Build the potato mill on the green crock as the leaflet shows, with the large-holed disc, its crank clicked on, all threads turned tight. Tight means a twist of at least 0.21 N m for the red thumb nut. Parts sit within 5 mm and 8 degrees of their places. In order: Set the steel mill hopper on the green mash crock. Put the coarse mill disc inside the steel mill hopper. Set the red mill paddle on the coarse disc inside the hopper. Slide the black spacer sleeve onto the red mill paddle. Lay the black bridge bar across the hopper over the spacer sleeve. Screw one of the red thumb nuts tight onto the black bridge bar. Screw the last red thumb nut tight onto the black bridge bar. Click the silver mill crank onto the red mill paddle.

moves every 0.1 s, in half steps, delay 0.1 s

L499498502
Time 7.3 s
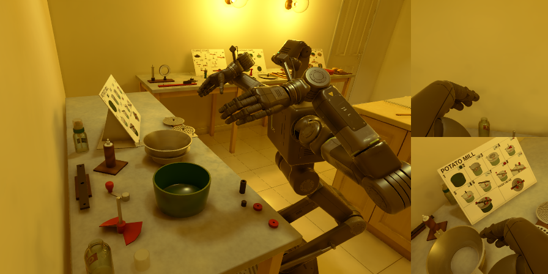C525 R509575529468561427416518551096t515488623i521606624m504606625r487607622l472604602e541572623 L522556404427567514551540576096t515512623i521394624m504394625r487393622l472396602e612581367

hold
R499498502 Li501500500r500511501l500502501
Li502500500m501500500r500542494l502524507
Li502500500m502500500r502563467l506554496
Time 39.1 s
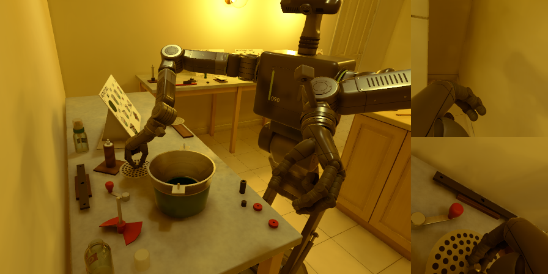C525 R442629454499600500402499478004t516537624i524555625m506555625r490542556l478541551e467542529 L538564334432564465454500589044t515483624i524424625m506423625r490460566l478460559e633516358

hold
hold
hold
hold
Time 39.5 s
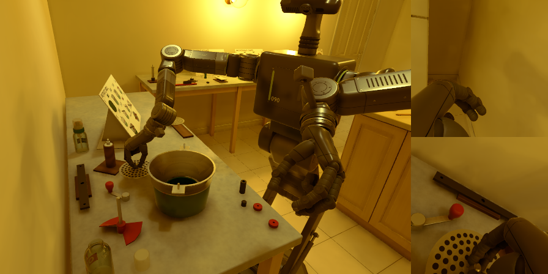C525 R442629453500600500402500478004t516537624i524555625m506555625r490542556l478541551e467542528 L538564334432564465454500589044t515483624i524424625m506423625r490460566l478460559e633516358

hold
hold
R508464496500502500500
R515430494500506500500
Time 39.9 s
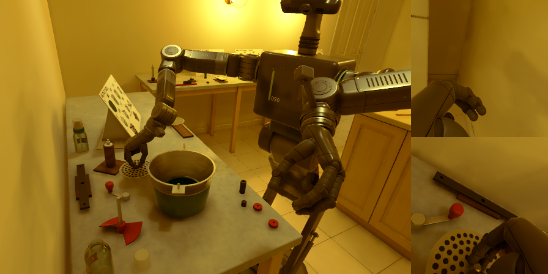C525 R442629453500600500402500478004t516537624i524555625m506555625r490542556l478541551e467542528 L538564334432564465454500589044t515483624i524424625m506423625r490460566l478460559e633516358

R521396488499508502500
R526386489499508502500
R529376484499510502500
R534376481500510500500e507446488
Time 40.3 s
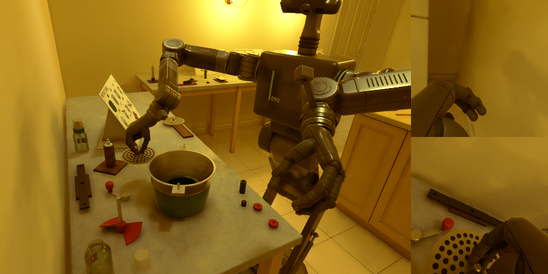C525 R446609451499600499401499483004t516537624i524555625m506555625r490542556l478541551e468536530 L538564334432564465454500589044t515483624i524424625m506423625r490460566l478460559e633516358

R549386471500510500500e507442470
R566398462500510500500
R587426450502510501500
R600454443502510501500
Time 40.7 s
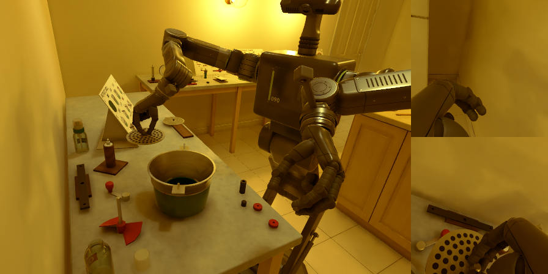C525 R456589445498600499400498491004t516537624i524555625m506555625r490542556l478541551e469525526 L538564334432564465454500589044t515483624i524424625m506423625r490460566l478460559e633516358

R607486437500508500500
R607512437499510502500
R600542443499510502500e517504380
R586566452500510500500t499507498m500496499r500501499l500501500
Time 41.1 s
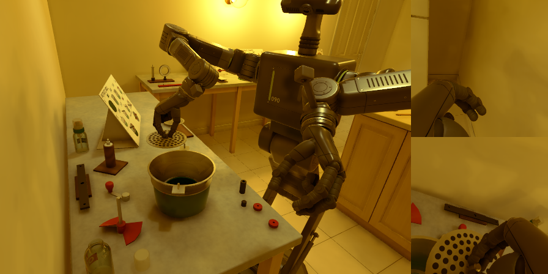C525 R474586434497600499400497496004t516537624i524555625m506555625r490542556l478541551e471520507 L538564334432564465454500589044t515483624i524424625m506423625r490460566l478460559e633516358

R564584465500510500500
R545594476500508500500
R527590488499506502500
R514574495
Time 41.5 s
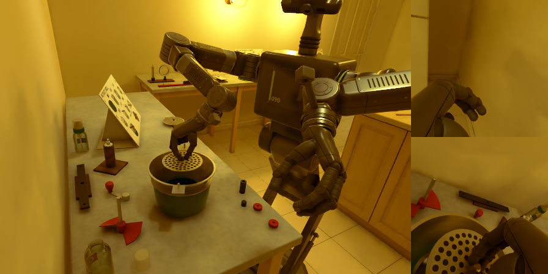C525 R488604425496600500400496503004t515536624i524555625m506556626r490543556l478542551e474527487 L539564333432564465454500589044t515483624i524424625m506423625r490460566l478460559e633516358

R504544501
hold
hold
hold
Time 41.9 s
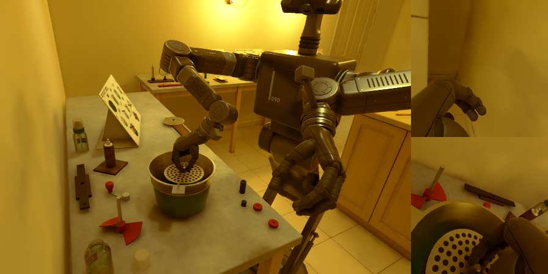C525 R489612425496600499400496504004t515536624i524555625m506556626r490543556l478542551e475533483 L538564334432564465454500589044t515483624i524424625m506423625r490460566l478460559e633516358

R500498503
Rt501508498i499497499m499496498
R499500504
hold
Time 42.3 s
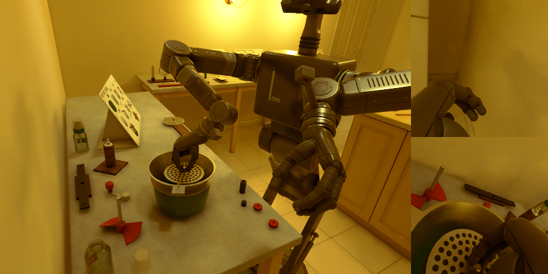C525 R489612425496600499400496504004t515537624i524555625m506556626r490543556l478542551e475533483 L539564333432564465454500589044t515483624i524424625m506423625r490460566l478460559e633516358

R499498504
hold
hold
R495514504
R491530506502500501500
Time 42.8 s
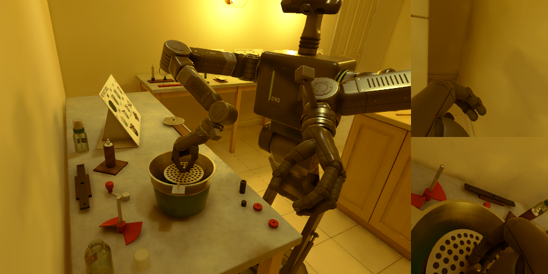C525 R489612425496600499400496504004t515537624i523555626m506555626r490543556l478542551e474534483 L539564333432564465454500589044t515483624i524424625m506423625r490460566l478460559e633516358

R491542508
R494540505503500500500
R496540505
R498538503
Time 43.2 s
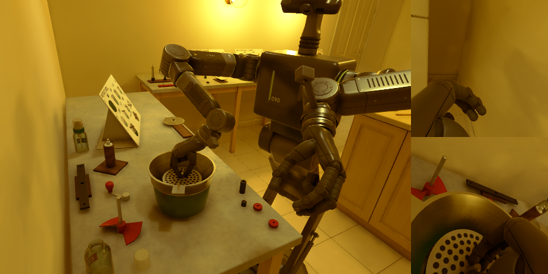C525 R487619426496600501400496504004t515537624i523555626m506555626r490543556l478542551e474538482 L538564333432564465454500589044t515483624i524424625m506423625r490460566l478460559e633516358

R502530504
R500522503
R500512503
hold
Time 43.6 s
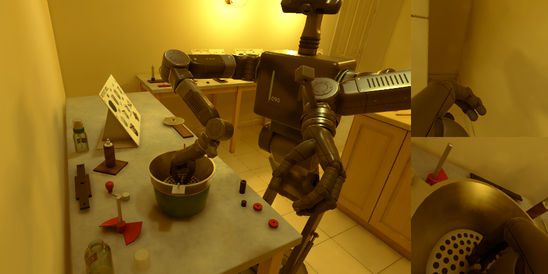C525 R487626426496600501400496504004t515537624i523555626m506555626r490543556l478542551e475542481 L539564333432564465454500589044t515483624i524424625m506423625r490460566l478460559e633516358

hold
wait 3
R500496503
hold
hold
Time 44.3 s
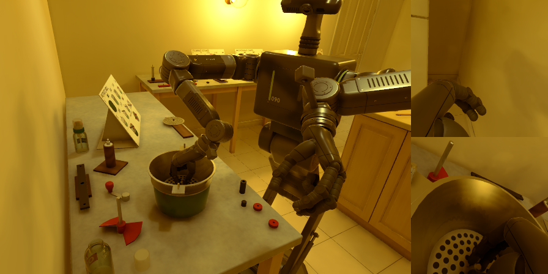C525 R487627426496600501400496504004t515537624i523555626m506555626r490543556l478542551e475542481 L539564333432564465454500589044t515483624i524424625m506423625r490460566l478460559e633516358

hold
Rt500504499i500498499m500498499
Rt499500500i500499500m500499500
Rt500499500i500501500m500501500
R500492503t500498500i500502500m500502500
R499470502t500498500i500503500m500503500
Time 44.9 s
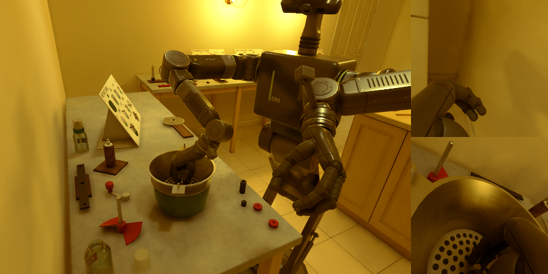C525 R487627426496600501400496504006t515536625i524556626m506556626r490543556l478542551e475542481 L539564333432564465454500589044t515483624i524424625m506423625r490460566l478460559e633516358

R497440500t500498500i500503500m500503500
R488414493498498499500t500492500i500509500m500509500r500499504l500498503
R474402481498494499500i500509500m500509499r500499503l500499503
R451408461498492499500r500498506l501498506
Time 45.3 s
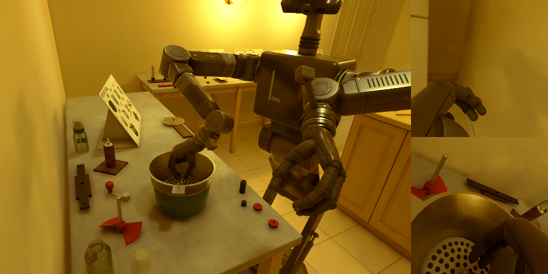C525 R486617425496600501400496504014t515532625i524561626m506561626r490543556l478542551e474536483 L539564333432564465454500589044t515483624i524424625m506423625r490460566l478460559e633516358

R429422442500492497500r500499504l501500504
R411448429500492497500m501500500r500500504l500500503
R403470420500492497500r500500503l500500502
R398488416498492499500
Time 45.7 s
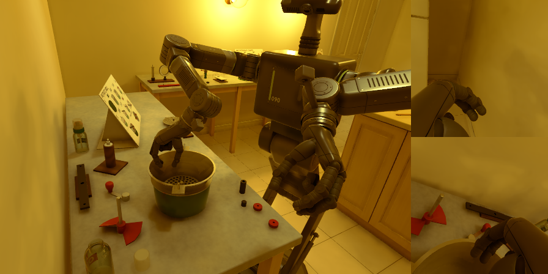C525 R474602415498600500400498499026t515527625i524567626m506568625r490541562l478540557e474529485 L539564334432564465454500589044t515483624i524424625m506423625r490460566l478460559e633516358

R399496415498492499500r500500502
R403500420498492499500r500500502l501500501
R411504426498492499500
R433524445r500499501l500499501
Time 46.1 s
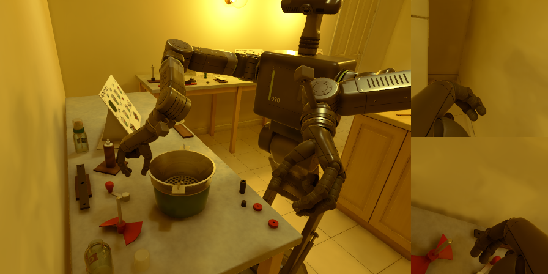C525 R454601398500600501400500493026t515526625i524567626m507567625r490541565l478540558e478533477 L538564333432564465454500589044t515483624i524424625m506423625r490460566l478460559e633516358

R460542467499496502500l500499501
R482538487499496502500
R494518498
hold
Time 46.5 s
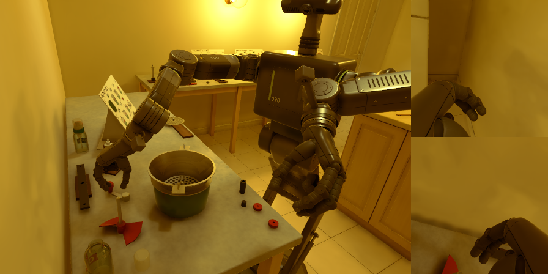C525 R445607390500600501401500490026t515526625i524567626m507567625r490540566l478539560e482540469 L539564333432564465454500589044t515483624i524424625m506423625r490460566l478460559e633516358

hold
hold
hold
hold
hold
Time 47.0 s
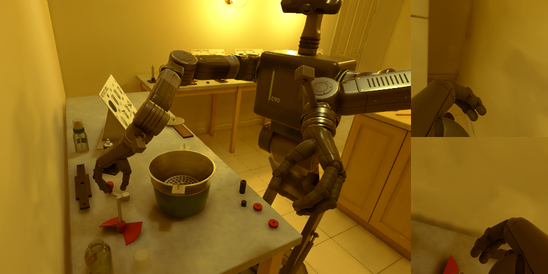C525 R445607390500600500401500489026t515526625i524567626m507567625r490540566l478539560e482540469 L539564333432564465454500589044t515483624i524424625m506423625r490460566l478460559e633516358

hold
R507518500
R511536498t500503500i500496500m500497500
R512548497t500504499i500497499m500498499r500500499l500500499
R507542498498502499500t501508498i499496499m500497499r500500497l501500498
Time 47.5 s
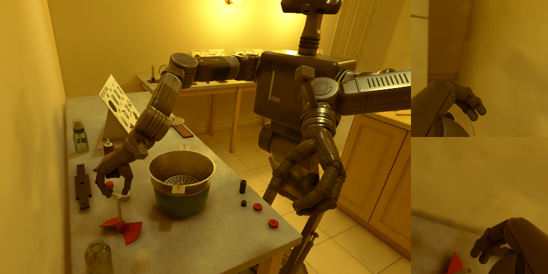C525 R446612389500600500401500489023t515528625i524566626m507566625r490540566l478539560e482542469 L539564334432564465454500589044t515483624i524424625m506423625r490460566l478460559e633516358

R504534501t500501500i500499500m500499500r500501500l501500500
R502524504t500504500i500497500m500498500r500500499l500500499
R499510504t499500501m500497501r500500501l500500501
Rt500503500i500496500m500496500r500500501
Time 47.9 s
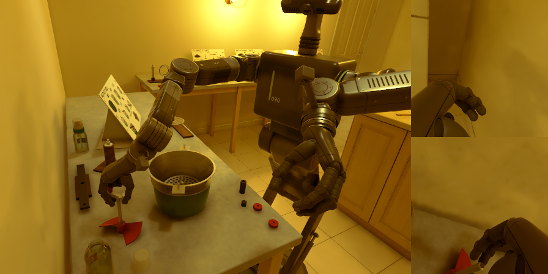C525 R447618389500600500400500490016t515532624i524562625m507563625r490540565l479539558e483546467 L539564333432564465454500589044t515483624i524424625m506423625r490460566l478460559e633516358

Rt500503500i500496500m500496500
Rt500504500i500496500m500495500
Rt500503500i500496500m500495500
Rt500503500i500496500m500495500
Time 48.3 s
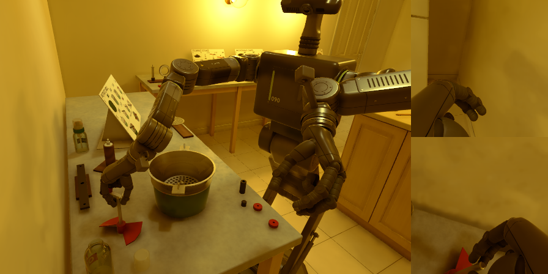C525 R447618389500600500400500490007t515536624i524558625m507558625r490540566l479539559e483547467 L539564333432564465454500589044t515483624i524424625m506423625r490460566l478460559e633516358

Rt500504500i500496500m500499500
R500498503t500499500i500495500
Rt500501499i500499500m500498499
R500496503t500505498i499499499m499495498r500500499l500500499
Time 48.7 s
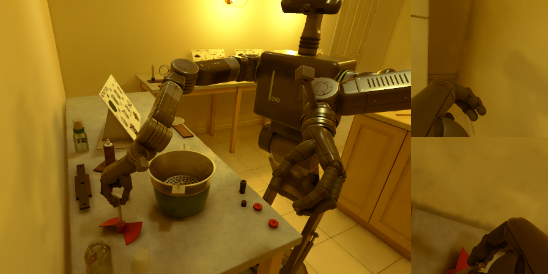C525 R446618389500600500400500490004t515536625i524553626m507557626r490540566l479539559e483547467 L539564333432564465454500589044t515483624i524424625m506423625r490460566l478460559e633516358

R500486503i499501499r500500497l500500497
R500470503m500497499l501500497
R500450503i500499500r500500497
R500440503r500500497l500501498
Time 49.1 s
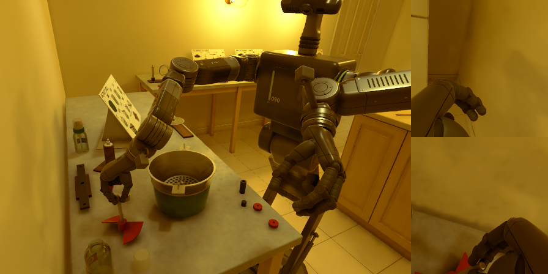C525 R447615388500600500400500490003t516537624i523555625m506556625r490540563l479539557e483545467 L538564333432564465454500589044t515483624i524424625m506423625r490460566l478460559e633516358

R500454503l500501498
Rt500506498i500498499m499496498r500501498
R501496506r500501498l500501498
Rr500501498
